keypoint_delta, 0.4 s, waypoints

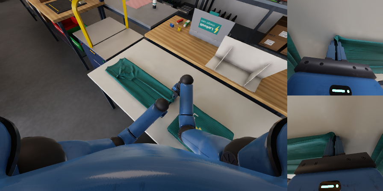R 249 760 437, -7 99 7, 71 10 -69, 9. L 105 759 293, 2 98 17, -71 -10 69, 8. Base. Head 0 60. Camera 776, 0 86 50, 100 0 0

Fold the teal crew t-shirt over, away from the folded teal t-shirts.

R499503502501501496495500503 L498503502500501500500501500 B500501500
